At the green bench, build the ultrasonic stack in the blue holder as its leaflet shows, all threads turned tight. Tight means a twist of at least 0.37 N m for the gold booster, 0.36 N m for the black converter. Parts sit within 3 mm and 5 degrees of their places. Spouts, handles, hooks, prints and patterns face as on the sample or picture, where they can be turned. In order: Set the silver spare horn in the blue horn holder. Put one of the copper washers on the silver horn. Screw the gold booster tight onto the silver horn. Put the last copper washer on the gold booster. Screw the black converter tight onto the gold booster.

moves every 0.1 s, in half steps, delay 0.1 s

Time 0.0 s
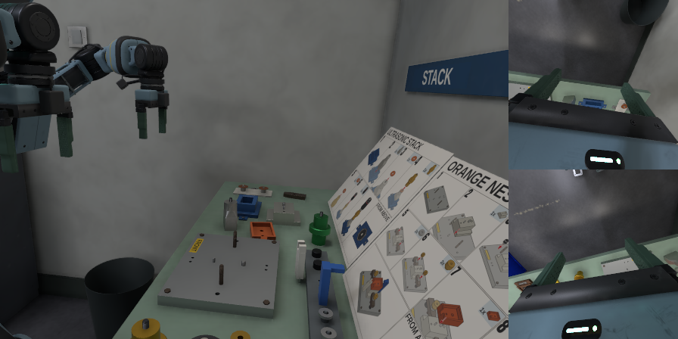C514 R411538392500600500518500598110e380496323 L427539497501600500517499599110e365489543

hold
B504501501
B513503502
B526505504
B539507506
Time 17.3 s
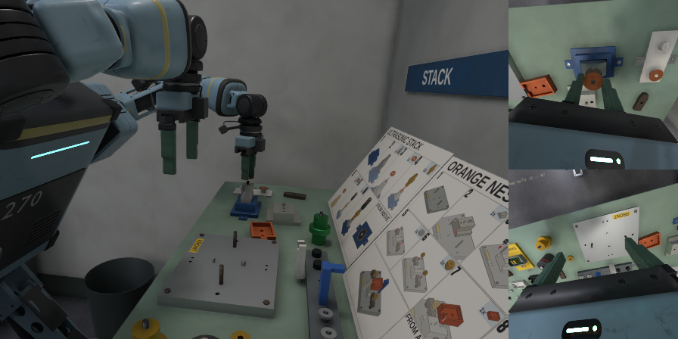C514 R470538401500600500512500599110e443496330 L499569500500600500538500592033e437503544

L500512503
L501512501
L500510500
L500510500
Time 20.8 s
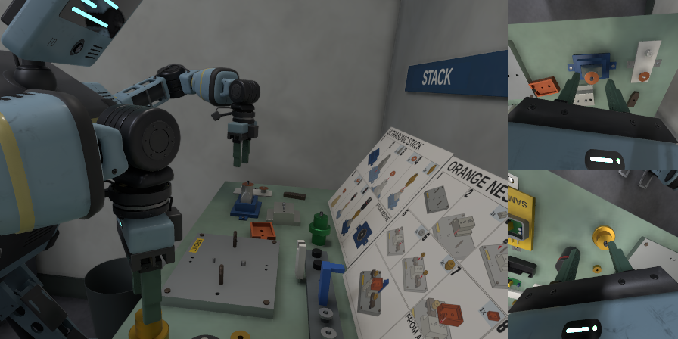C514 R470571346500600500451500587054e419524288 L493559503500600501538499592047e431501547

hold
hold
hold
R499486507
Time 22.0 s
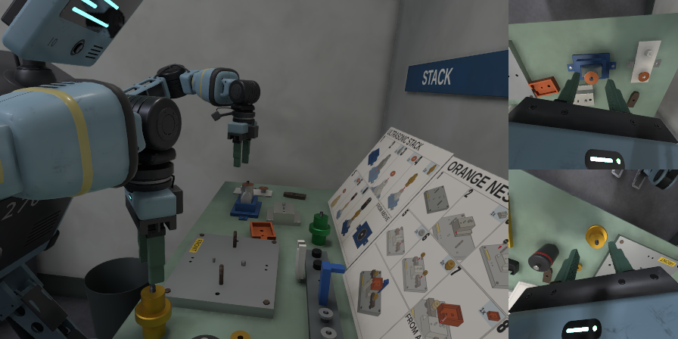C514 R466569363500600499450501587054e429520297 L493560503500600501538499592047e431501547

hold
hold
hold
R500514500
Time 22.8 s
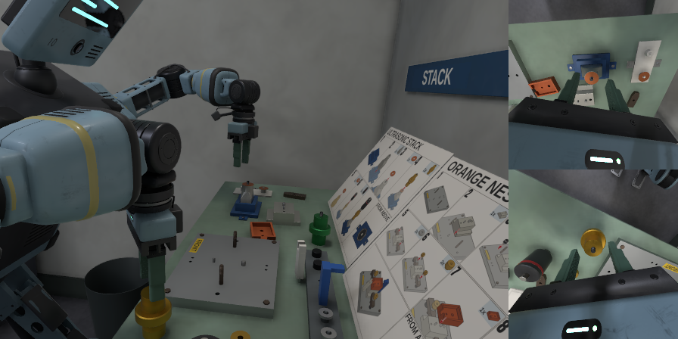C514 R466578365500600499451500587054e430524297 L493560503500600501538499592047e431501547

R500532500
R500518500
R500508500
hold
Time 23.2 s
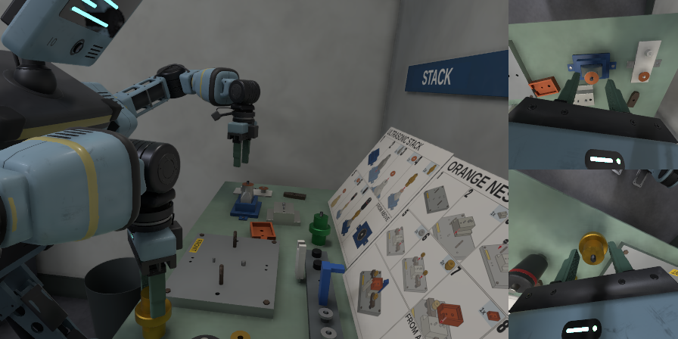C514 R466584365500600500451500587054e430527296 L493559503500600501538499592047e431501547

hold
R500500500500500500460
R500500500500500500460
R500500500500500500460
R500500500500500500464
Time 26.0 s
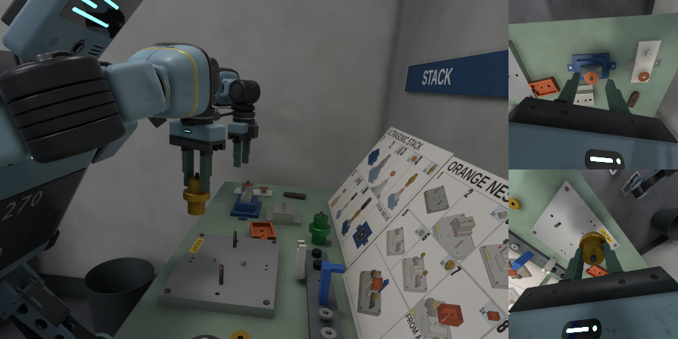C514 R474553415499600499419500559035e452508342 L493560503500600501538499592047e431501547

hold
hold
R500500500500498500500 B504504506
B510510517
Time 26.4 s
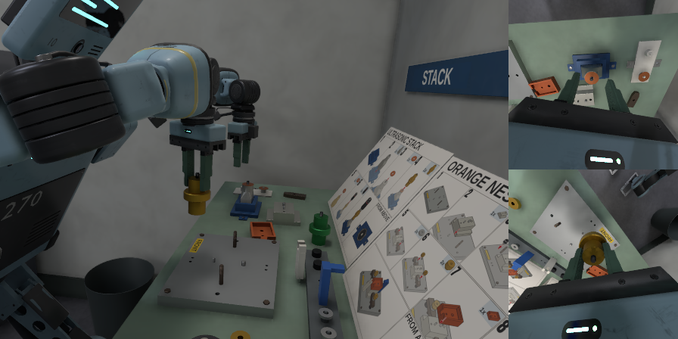C514 R474553415500600500419500559035e452508342 L493559503500600501538499592047e431501547

R504500504500500500500 B516517530
R504500507 B522523540
B527529548
B530532554
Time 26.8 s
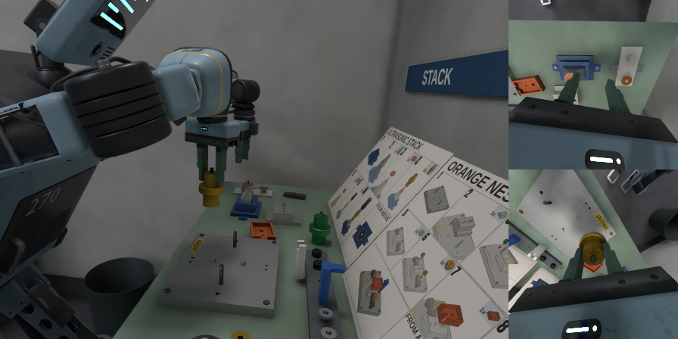C514 R482553430500600500414500551035e466508356 L493559519500600501530499595047e427501559

B531534558
B531535558
B531534557
B529531553
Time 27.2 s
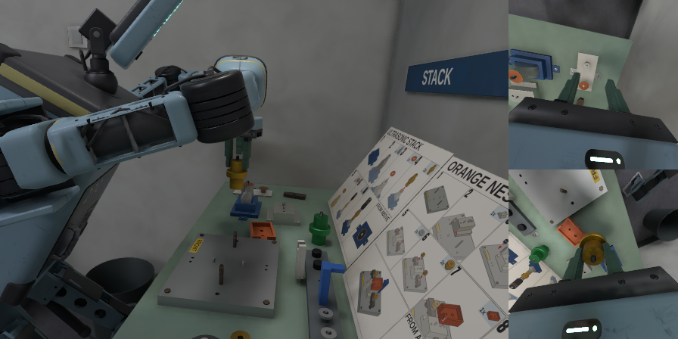C514 R493553464500600500407500536035e490508388 L489560554500600501513499599047e418501581

B525527546
L498498496500500500500 B520522536
B514515526
B507508515
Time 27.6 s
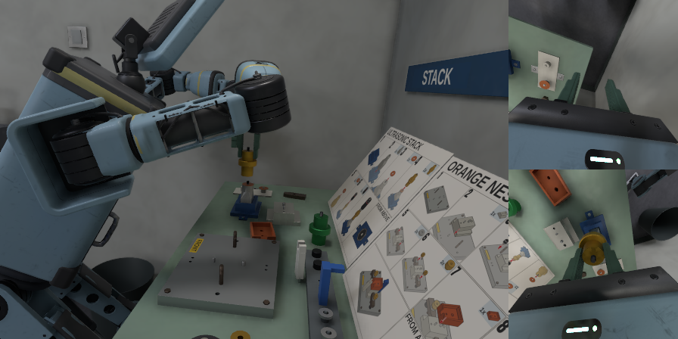C514 R499553494500600500402500522035e506508418 L482560582500600500499500600047e407501599

hold
hold
L499498499
hold
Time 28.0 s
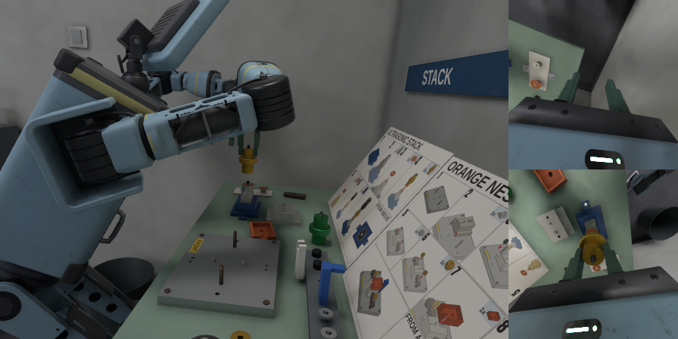C514 R498553499500600500402500519035e508508424 L479559586500600500496500600047e404501602

hold
R500500500
hold
hold
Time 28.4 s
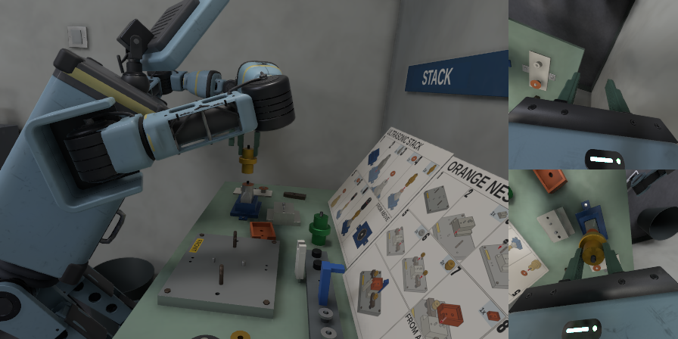C514 R498553499500600500402500519035e508508423 L479560586500600500496500600047e404501601

hold
hold
R500502500
R501506501
R501510501
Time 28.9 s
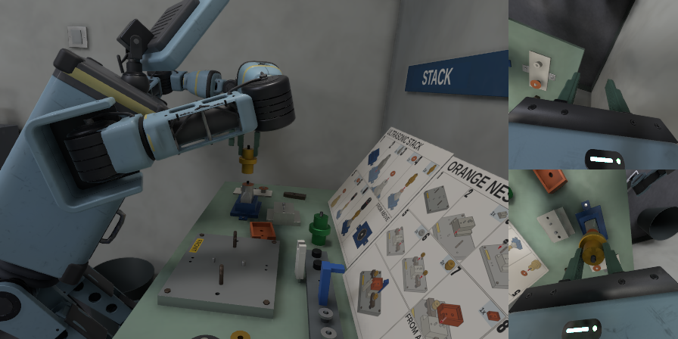C514 R498553499500600500402500519035e509508423 L479559586500600500496500600047e404501602

R501510501
R501508501
R503508503
R503510503
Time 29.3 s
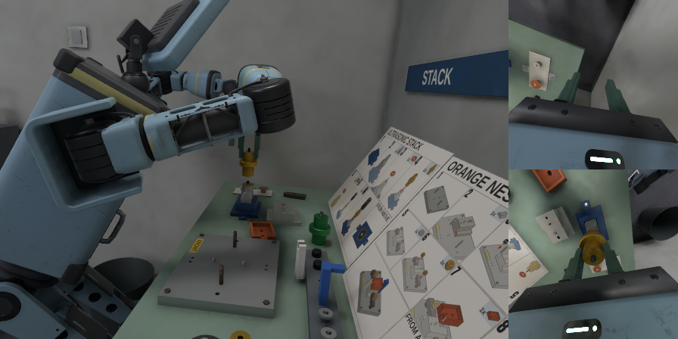C514 R499555499500600500402500519035e509510424 L479559586500600500496500600047e404501602

R501510501
R501508501
R501508501
R501510501
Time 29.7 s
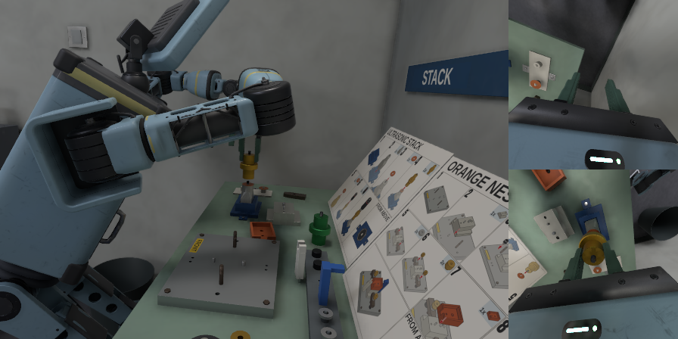C514 R499557500500600500402500519035e509511424 L479559586500600500496500600047e404501601

R500510500
R500508500
R500508500
R500508500
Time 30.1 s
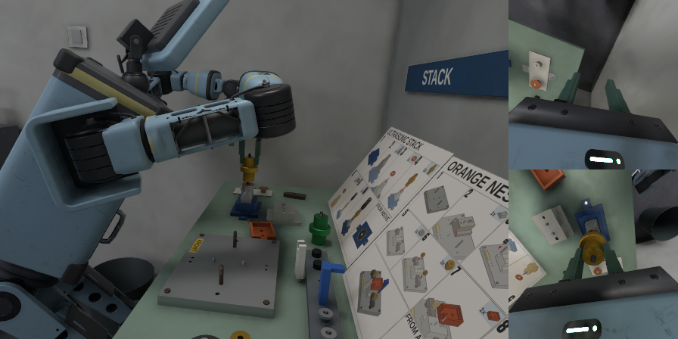C514 R500560500500600500402500519035e509512424 L479559586500600500496500600047e404501601

R500510500
R500500500
hold
hold
hold
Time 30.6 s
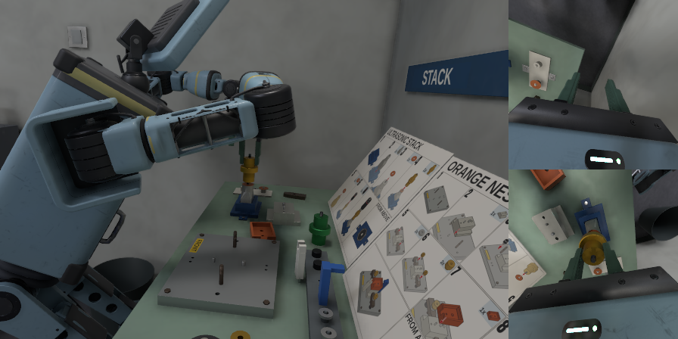C514 R500560500500600500402500519035e509512424 L479560586500600500496500600047e404501602

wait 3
R497498500
hold
R499500499
R499504499
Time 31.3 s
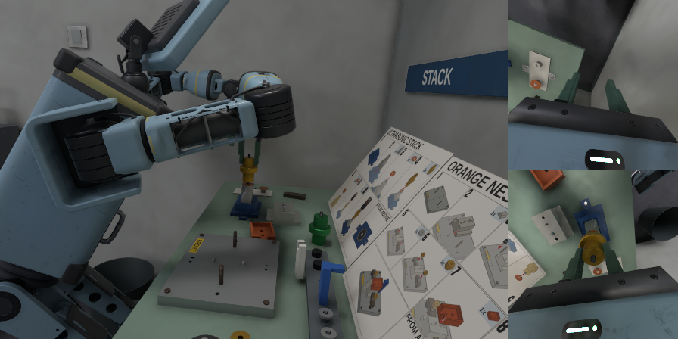C514 R499560500500600500402500519035e509512424 L479559586500600500496500600047e404501601

R500508500
R500508500
R500506500
R500508500
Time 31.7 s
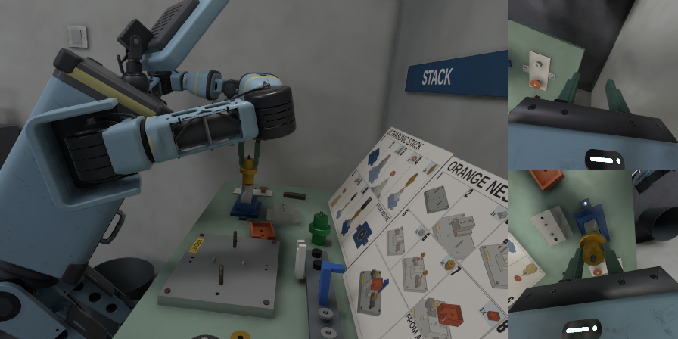C514 R499561500500600500402500519035e510513424 L479559586500600500496500600047e404501601

R501510501
R501500501
hold
hold
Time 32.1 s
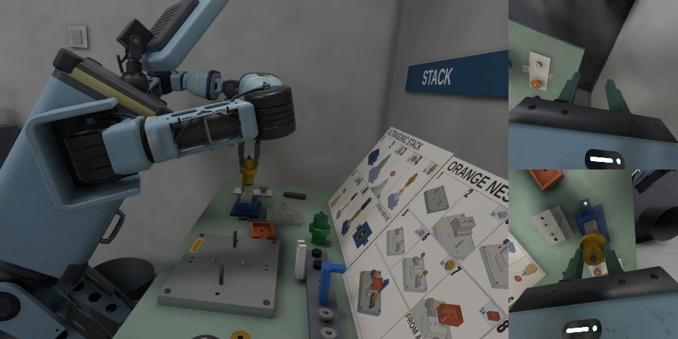C514 R499561500500600500402500519035e510513424 L479560586500600500496500600047e404501601

R500500500
hold
hold
R500500500500546500500
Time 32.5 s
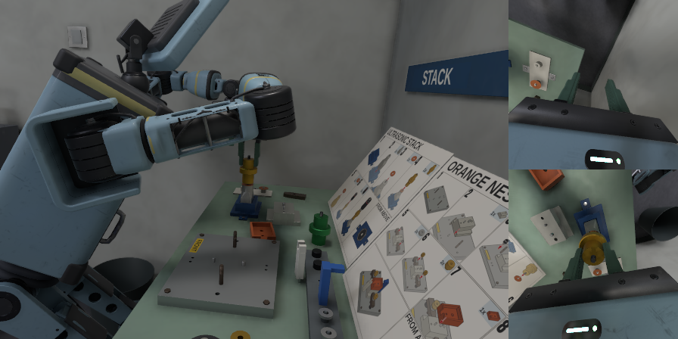C514 R499561500500600500402500519035e510513424 L479559586500600500496500600047e404501601

R500500500500592500500
R500500500500608500500
R500500500500608500500e494478497
R500500500500608500500
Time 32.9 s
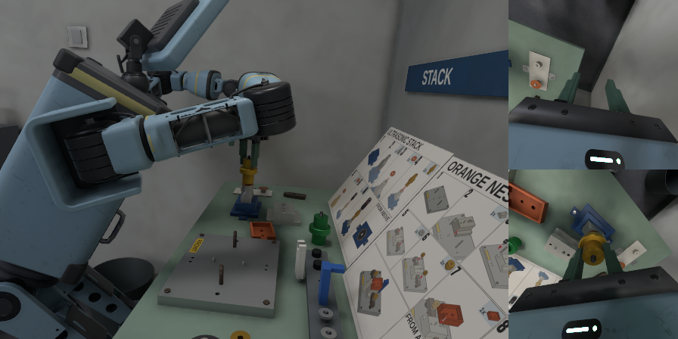C514 R499561500500600500427500568035e509511424 L479559586500600500496500600047e404501601

R501500501500610500500
R501500501500610500500e493478496
R501500499501608501500
R500500500500608500500
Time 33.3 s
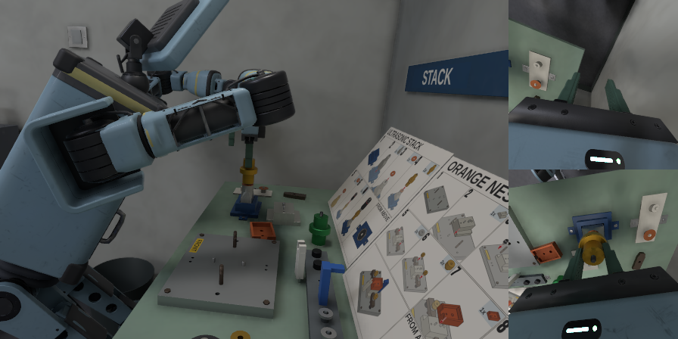C514 R499561500500600500511500599035e508506424 L479560586500600500496500600047e404501602

R500500500500608500500e490474499
R500500500501610499500
R500500500501610499500
R500502500500608500500e489476500
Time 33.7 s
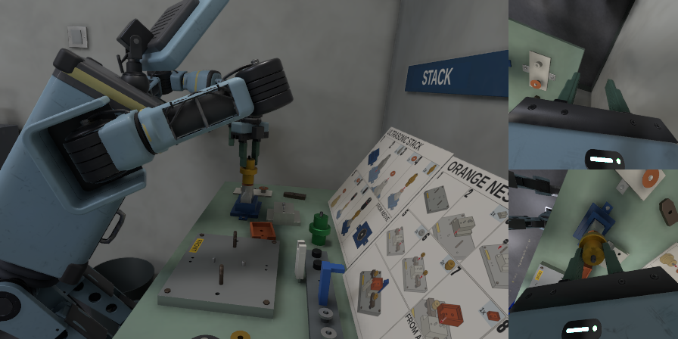C514 R499561500500600499581500559035e506501423 L479559586500600500496500600047e404501601

R501502499500608500500
R500502500501610499500
R500502500501610499500e484470502
R500502500501608499500
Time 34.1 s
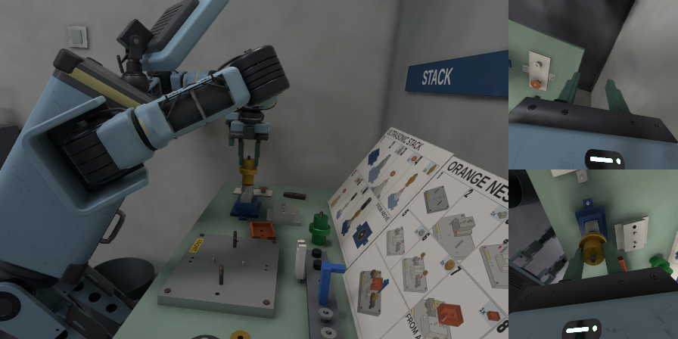C514 R499561500500600500598500480035e503496424 L479559586500600500496500600047e404501602

R500502500500608500500
R500502500500608500500e478468506
R500502500500610497500
R499502499500610497500
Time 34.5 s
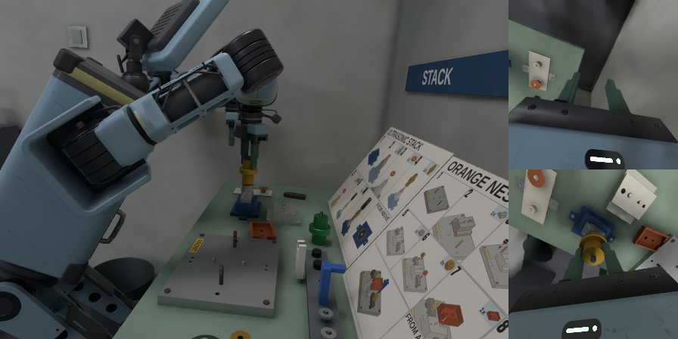C514 R499561500499600500560501420035e499489425 L479560586500600500496500600047e404501602

R500502497499608499500
R501502499500608500500
R500502500499608499500e466466515
R500502500499608499500
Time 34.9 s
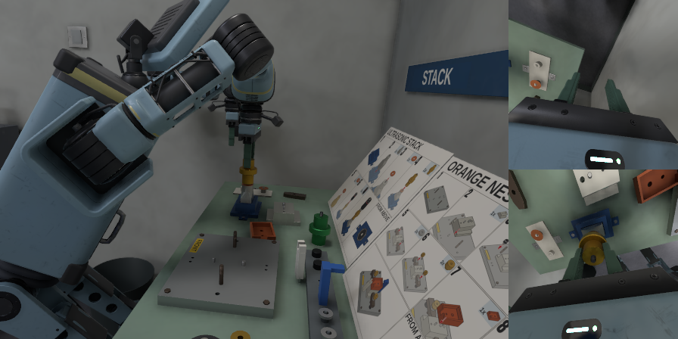C514 R499561500499600500481500402035e494483426 L479559586500600500496500600047e404501601

R500502500499604499500
R500502500499574499500e482486510
R500504500499542499512e500500503
R501504499497518500500
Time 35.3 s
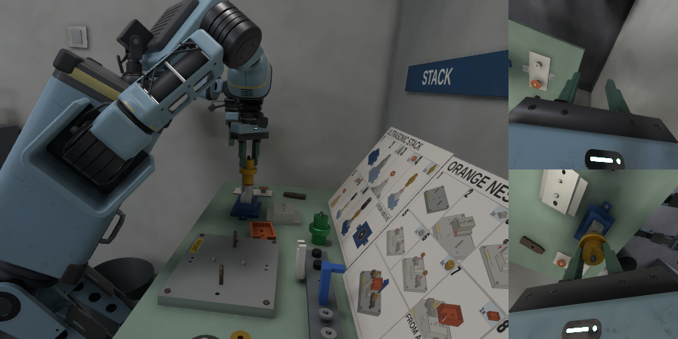C514 R499561500500600501419500441035e488477429 L479559586500600500496500600047e404501601

hold
R500500500500500500500
hold
R500498500
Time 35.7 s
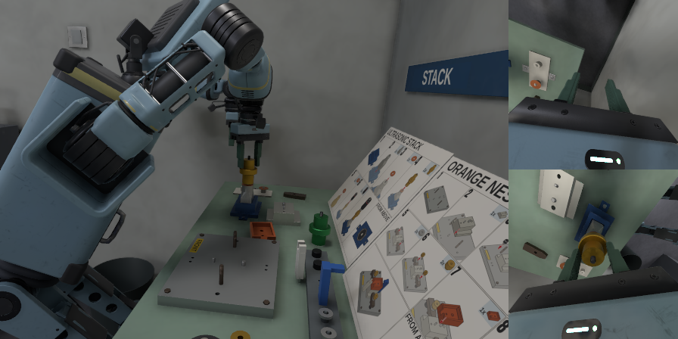C514 R499561500500600500416500445047e489478429 L479559586500600500496500600047e404501602

hold
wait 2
R499500501500456500500e541540483
R499500501500412500500e571576471
R504500498500400500500e559570479
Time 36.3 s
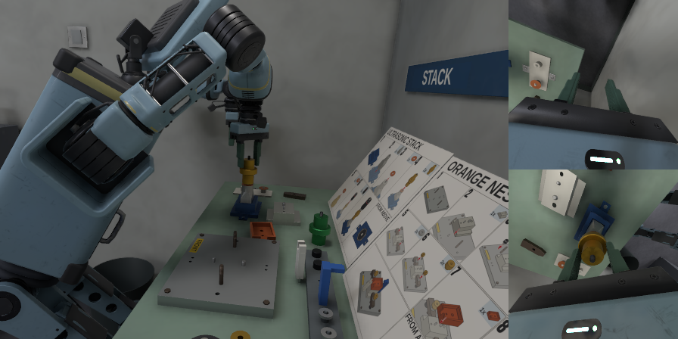C514 R499561500500600500425500434047e492481427 L479559587500600500496500600047e404501601

R503500500500400500500
R499500501500398500500
R499500501500398500500
R500500500500398500500
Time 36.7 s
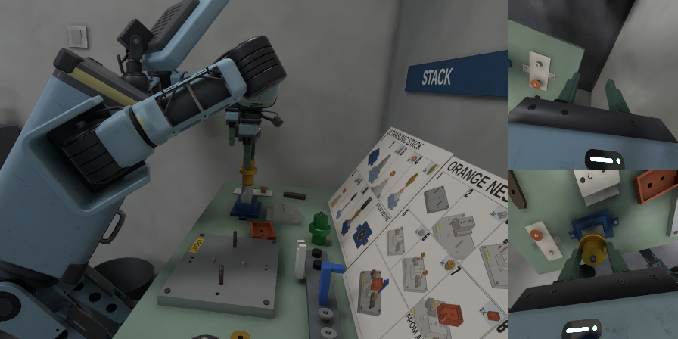C514 R499561500500600500492500400047e502493424 L479559586500600500496500600047e404501601

R501500499500398500500
R500500500500398500500e510520498
R499500501500398500500
R497500500500398500500
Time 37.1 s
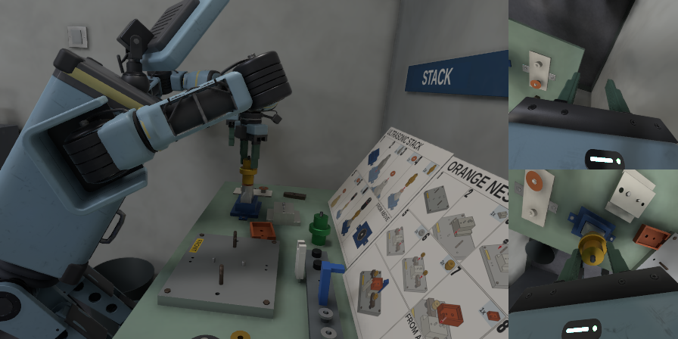C514 R499561500500600500564500424047e505499423 L479560586500600500496500600047e404501602

R500500500500398500500
R501500499500398500500
R500500500500398500500e506514500
R500500500500398500500
